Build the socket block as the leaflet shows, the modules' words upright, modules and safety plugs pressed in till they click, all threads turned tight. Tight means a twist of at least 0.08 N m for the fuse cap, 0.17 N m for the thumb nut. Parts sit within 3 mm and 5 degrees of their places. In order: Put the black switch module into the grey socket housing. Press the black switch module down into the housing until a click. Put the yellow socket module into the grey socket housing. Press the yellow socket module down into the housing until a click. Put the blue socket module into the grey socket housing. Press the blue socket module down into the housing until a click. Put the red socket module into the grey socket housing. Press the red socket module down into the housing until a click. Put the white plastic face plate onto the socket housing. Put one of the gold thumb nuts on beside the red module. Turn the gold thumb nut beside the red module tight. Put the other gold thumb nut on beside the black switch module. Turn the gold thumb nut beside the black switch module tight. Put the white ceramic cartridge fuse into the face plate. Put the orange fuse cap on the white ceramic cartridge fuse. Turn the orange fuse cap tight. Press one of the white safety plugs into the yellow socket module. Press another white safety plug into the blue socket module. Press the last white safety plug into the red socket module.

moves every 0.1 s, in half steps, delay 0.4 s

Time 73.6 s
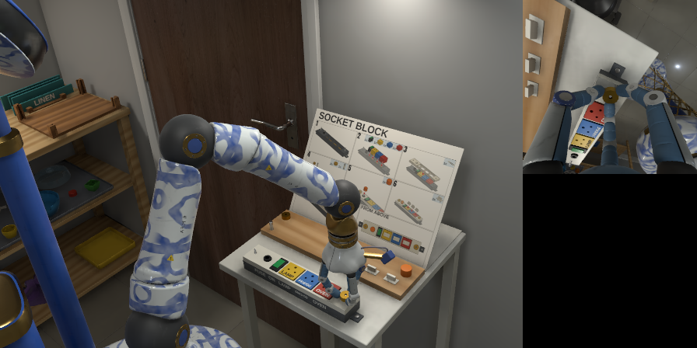C531 R528718477502600501425502433022t500482646i517509646m483509647e461610461

R500498500500496500500t500498500i501501500
R500496497499472502500i501501500m499501500
R500494497499444504500t500499500
R501496498498414503500
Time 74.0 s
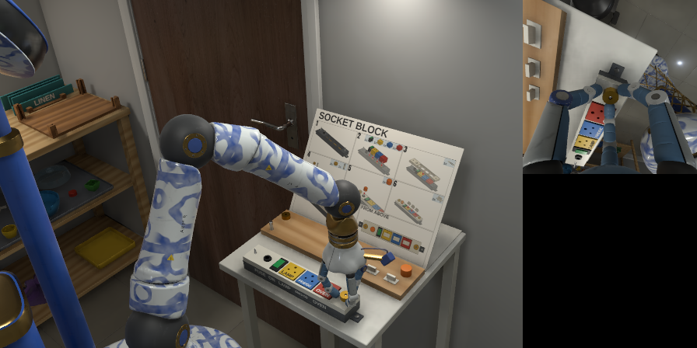C531 R528718477502600501424502435028t500478646i519511646m481511647e460611462

R500500500499394502500i501500500
R500500500500384500500
R500498500502382501500
R500498500500382500500
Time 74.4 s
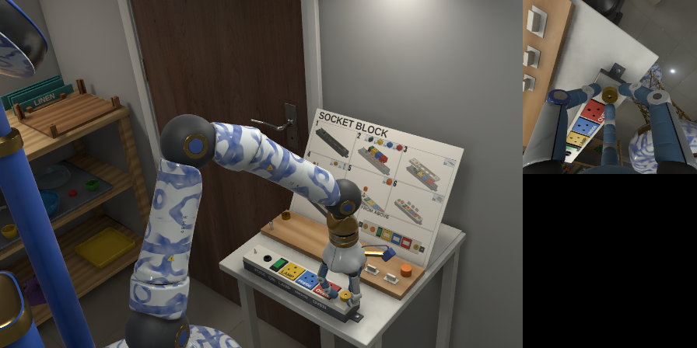C531 R528717476501600501439501421032t500476646i520512646m479512647e461610460

R500500500500382500500
R500500500500382500500
R500500500502382501500
R500500500502382501500
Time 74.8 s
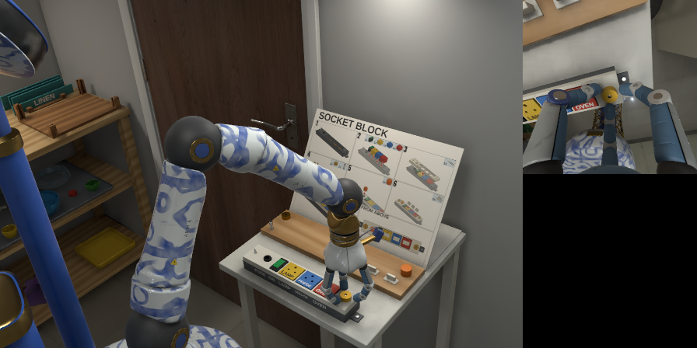C531 R528717476501600500514500401033t500476646i521512646m479512647e464609456

R501500498500382500500
R500500500500380500500
R500500500500380500500
R500498500500382500500
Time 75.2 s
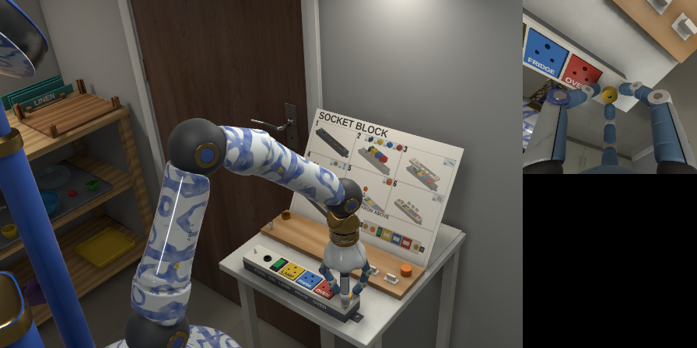C531 R528717476501600500584499446033t500476646i521512646m479512647e466608451

R500498500500382500500
R500500500500382500500
R500500500500382500500
R498500499500382500500
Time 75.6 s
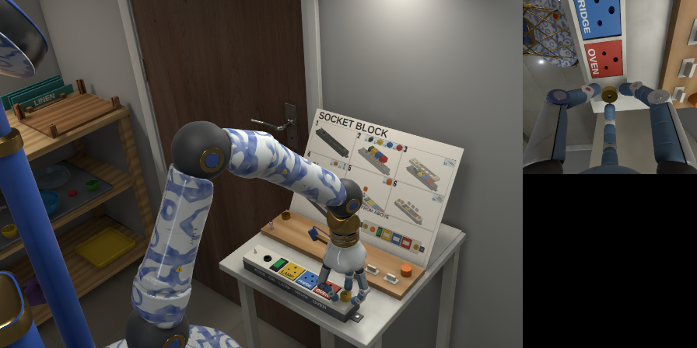C531 R528717476501600500595499530033t500476646i521512646m479512647e468608448

R498500499499380502500
R500500500499382502500
R500500500500382500500
R500500500500382500500
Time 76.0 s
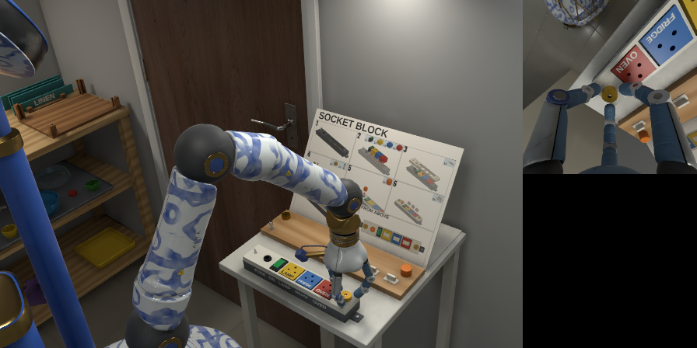C531 R528717476501600500550499587033t500476646i521512646m479512647e470607444

R500500500500382500500e505500491
R500500500500382500500
R500500500502382501500t500502500i498499500m502499500
R500502500502380501500t500505500i496498500m504498500
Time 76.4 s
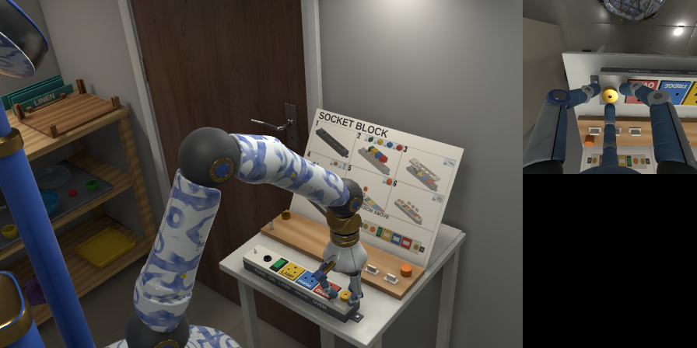C531 R528717476501600500466500594033t500476646i521512646m479512647e472608441

R501504498500390500500
R500504500501430498500t500505500i496498500m504498500
Rt500505500i496498500m504497500
R500500500500496500500t500505500i496498500m504497500
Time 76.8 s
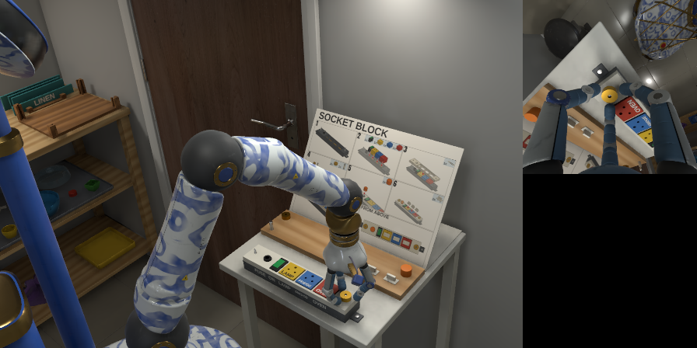C531 R528717476501600500403501526032t500476646i521512646m479512647e473608439

Rt500499500i501500500m502499500
R500500500500500500500t500504498i495497497m506497497
Rt500508496i490494495m511494494
R500500500500504500500i490494495m510494494
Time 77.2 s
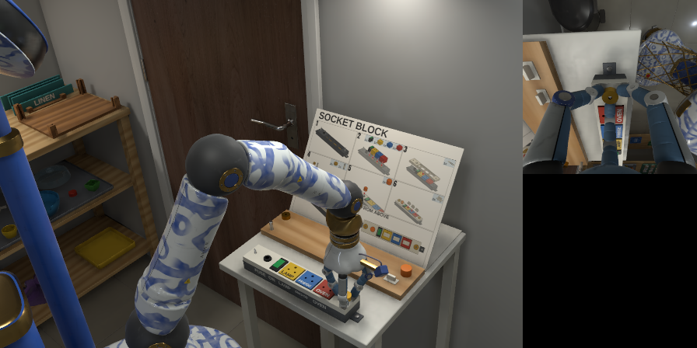C531 R528718476501600500404501473022t500482647i517510647m483510647e475608436

R500500500500528500500m509495495
R500500500500556500500
R500498500500586500500m508494496
R500498497500606500500i490495495m508493495
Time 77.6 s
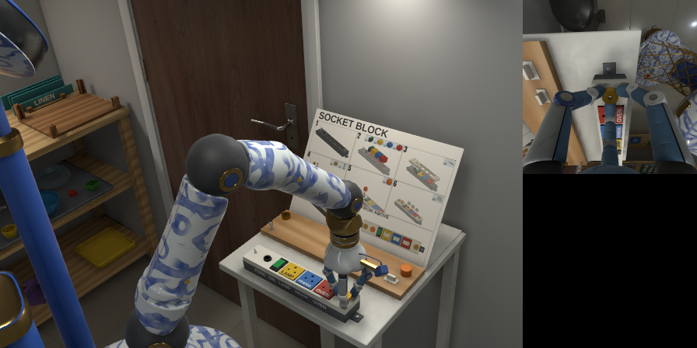C531 R528718476501600500404501473020t500483646i516509646m485509647e475608437

R498500499500616500500t500509496i489494495m510492495
R500500500500618500500t500510495i488493494m511492493
R500498500499618502500i487493494m512492493
R500498500499620502500
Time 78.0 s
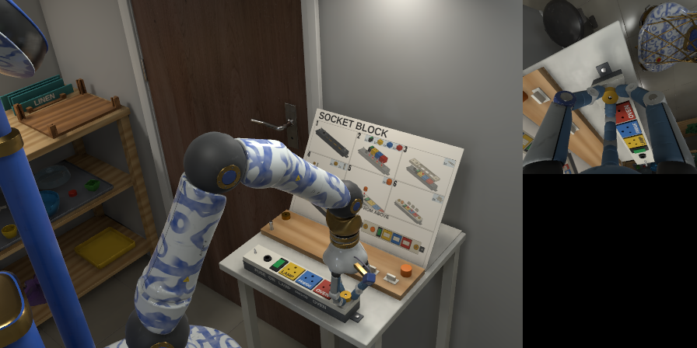C531 R528718476501600500402501520019t500483646i516509646m485510646e474608438

R500498500500620500500m512491493
R500498500500618500500
R500500500500618500500
R500500500500620500500
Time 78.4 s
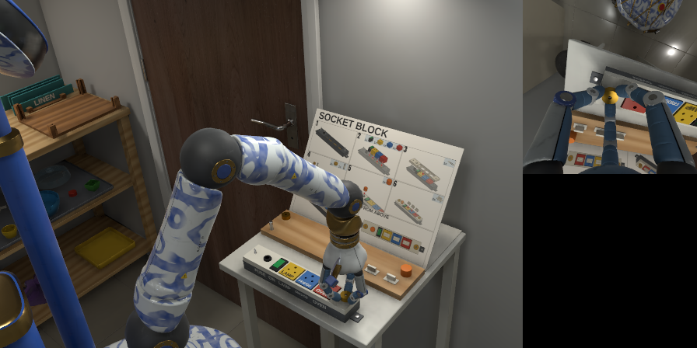C531 R528718476501600500450500587019t500483646i516509646m485509646e472608441

R498498499500618500500
R500498500500618500500
R500498500500618500500
R500498500500620500500
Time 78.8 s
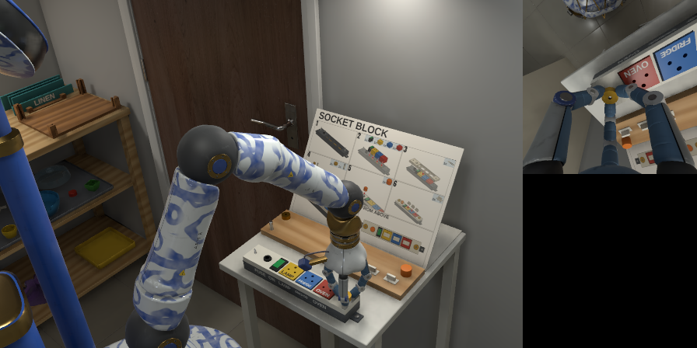C531 R528718476501600500534500594019t500483646i516509646m485509646e471608444

R500500500500618500500
R500498500500618500500
R500498500500618500500
R500500500500620500500t500511495m511491493
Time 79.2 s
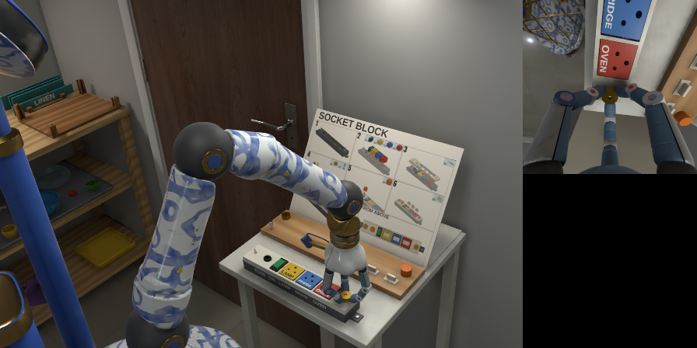C531 R528718476501600500593499536019t500483646i515509646m485509646e469608447

R500498500500620500500e487504526
R500498500500620500500
R500498500497618500500
R500498500499618502500
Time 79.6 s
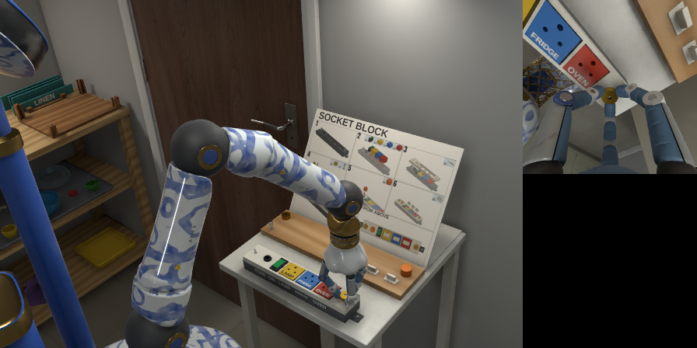C531 R528718476501600501588500453019t500483646i515509646m485509646e467608451

R500500500500618500500
R500498500498618499500t500508496i491494495m509493495
R500498500498620499500t500503499i497498499m503498499
R500498500500610500500t500499500i501500500m499500500
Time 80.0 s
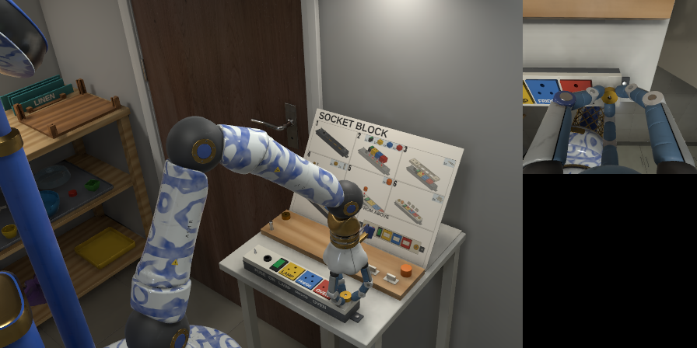C531 R528718476500600500521500402019t500483646i515509646m485508646e464609456

R500498500500570500500t500498500i501501500m499500500
R500500500500528500500t500498500i501501500m498500500
Rt500498500i502501500m498500500
Rt500496500i504502500m496502500
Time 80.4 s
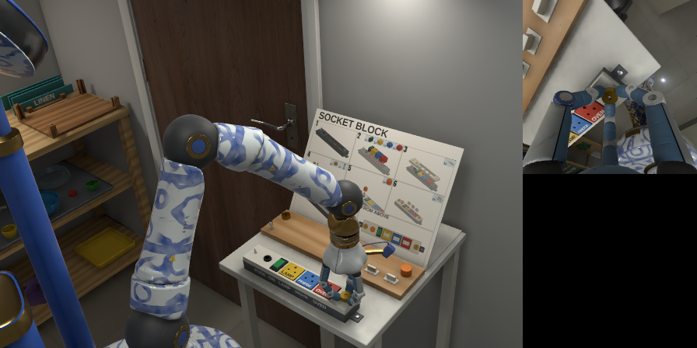C531 R528718476501600500440501420020t500482646i516509646m484509646e462610461

Rt500496500
hold
R500500500500494500500t500498500
R500496500500472500500
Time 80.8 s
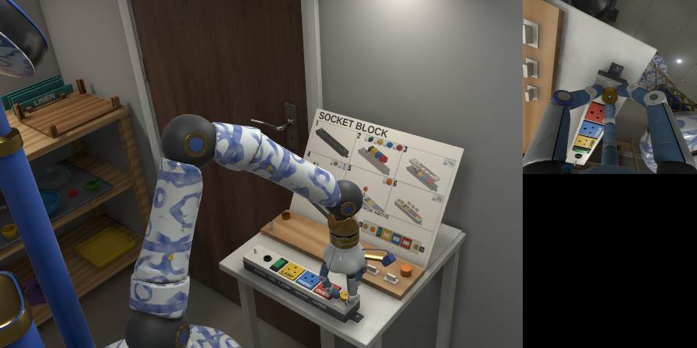C531 R528718476501600501424501435025t500480647i518510647m482510647e461611463

R501494498500444500500
R501494498500416500500
R500496500500394500500
R499498502500384500500
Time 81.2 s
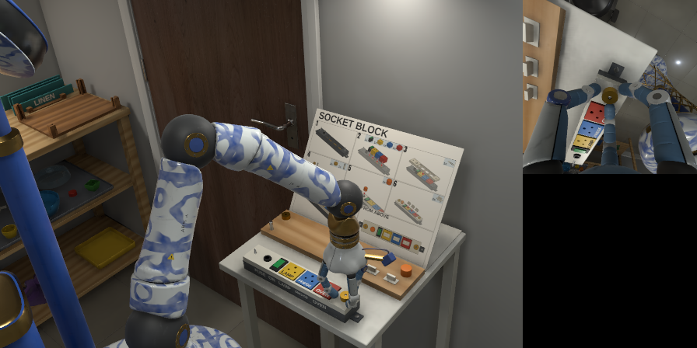C531 R528718476501600501425501434031t500476647i521512647m479512647e461611463

R500500500500382500500
R500500500500382500500
R500500500500382500500
R500500500500380500500
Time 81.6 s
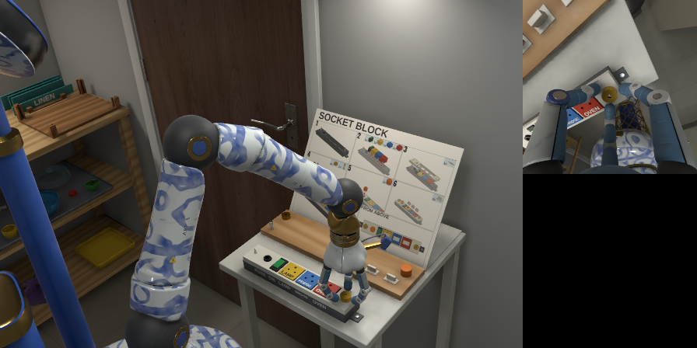C531 R528717476501600500482500402032t500476647i521512647m479512647e463610459

R500500500502382501500
R500500500502382501500
R500498500500382500500
R498498499500382500500
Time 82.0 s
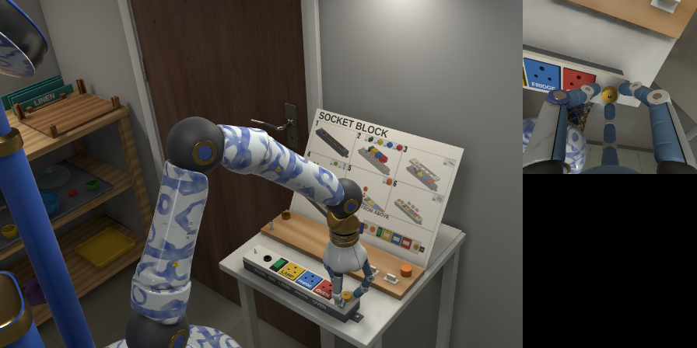C531 R528717476501600500563499423032t500476647i521512647m479512647e465608454

R500500500500382500500
R501500498500380500500
R500500500500380500500
R500500500500382500500
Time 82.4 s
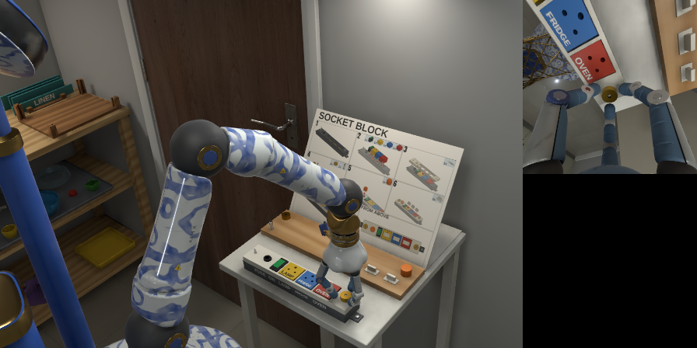C531 R528717476501600500599499487032t500476647i521512647m479512647e467608450

R500500500500382500500
R500500500500382500500
R500500500500380500500
R500500500500382500500
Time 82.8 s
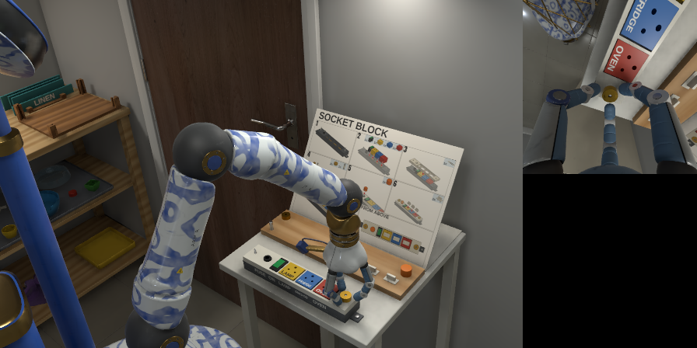C531 R528717476501600500567499575032t500476647i521512647m479512647e469607446

R500498500500382500500
R500498500500382500500e506502492
R500500500500382500500
R500502500500380500500
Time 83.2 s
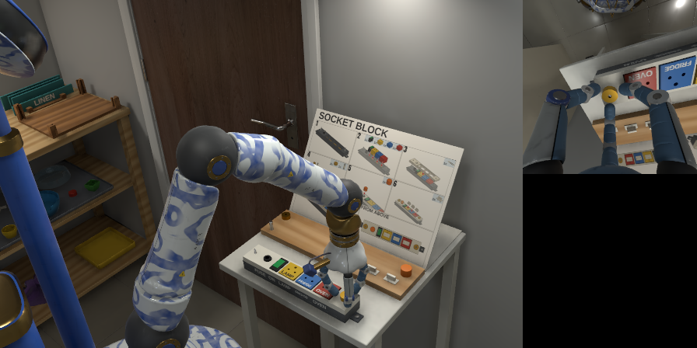C531 R528717476501600500497500600032t500476647i521512647m479512647e471607443

R501502498500380500500t500503500i498499500m503499500
R500504500500382500500t500505500i496498500m505498500
R500504500500390500500i496498500
R498502499500428500500t500505500i496498500m505497500
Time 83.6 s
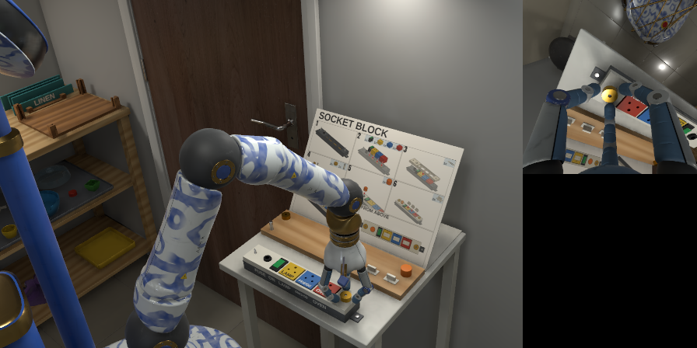C531 R528717476501600500423500563032t500476647i521512647m479512647e472608441

Rt500505500i496498500m504497500
Rt500505500i496498500m500499500
R500502500t500501499i499500499m502499499
R500502500500504500500t500505497i494497497m507496496
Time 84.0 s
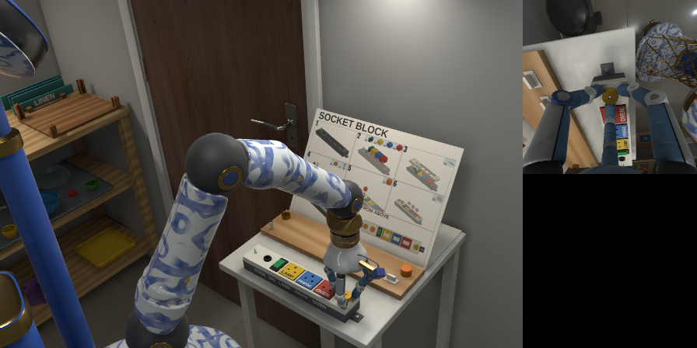C531 R528718476501600500403501477024t500480647i518510647m483510647e475608437

R500502500500526500500t500509495i490494494m513493493
R500500500500556500500t500512495i486492493m516491492
R500500500500586500500m514491493
R500500500500608500500
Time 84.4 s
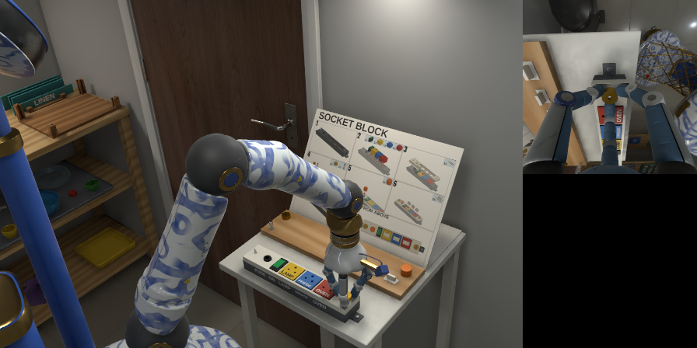C531 R528718476501600500404501473021t500482647i516509647m483509647e475608437

R500500500500616500500i486494493
R500500500500618500500m513490493
R500500500500618500500
R500500500500620500500
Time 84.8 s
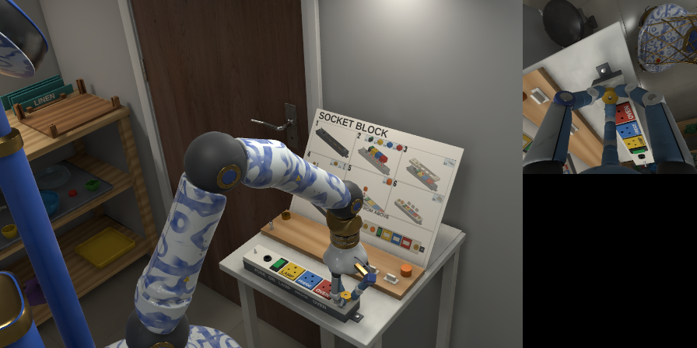C531 R528718476501600500402501519018t500483646i516508646m486509646e474608438

R500500500499620502500
R500500500499618502500
R500500500500618500500t500510495i485495493
R500500500500618500500
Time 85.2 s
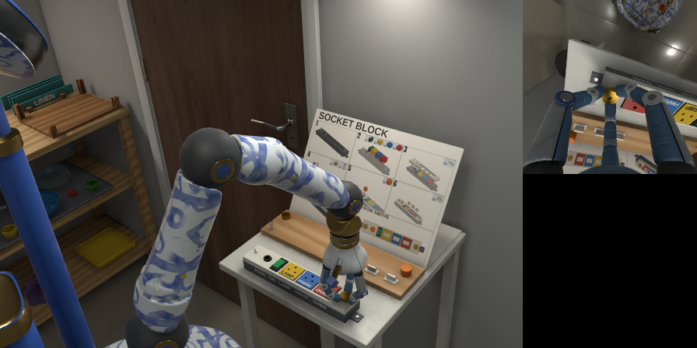C531 R528718476501600500450500587018t500483646i516508646m486509646e472608441

R500500500500618500500
R500500500499620502500
R500500500500620500500
R501500498500620500500
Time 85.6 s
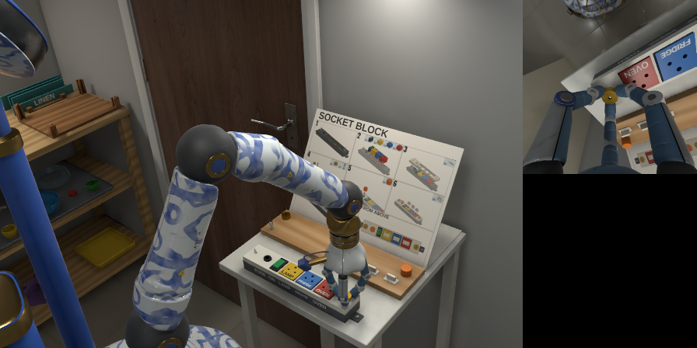C531 R528718476501600500523499597018t500483646i516508646m486509646e470608444

R501500498500618500500i485496493m512489493
R501500498500618500500
R500500500500620500500
R500500500500618500500e487504526
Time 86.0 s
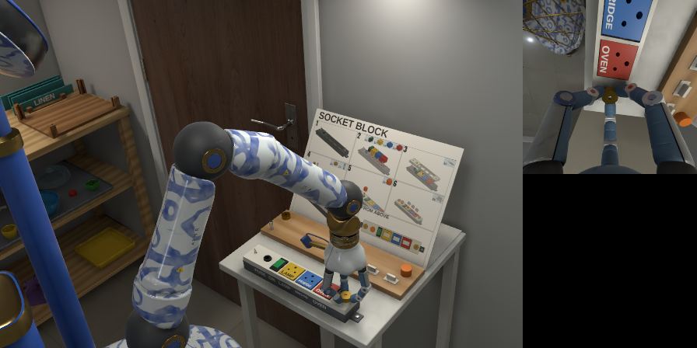C531 R528718476501600500593499536018t500483646i516508646m486509646e469608448

R500500500500618500500
R500500500500618500500
R501500498500618500500
R500500500500618500500
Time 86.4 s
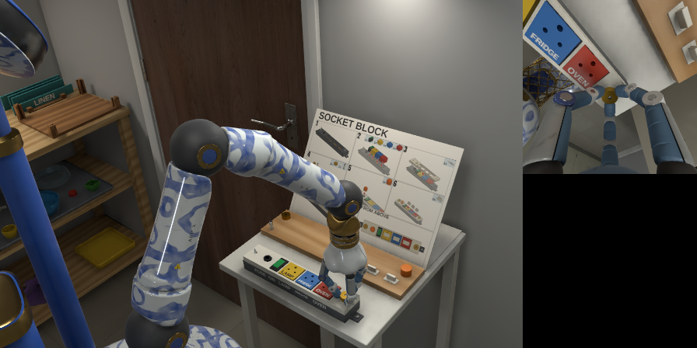C531 R528718476501600500588500453018t500483646i515508646m485508646e467608451

R500500500500618500500
R500500500500620500500t500508496i489497495m509492495
R500500500498618499500t500503499i496499499m503497499
R500500500498610499500t500499500i501500500m499500500
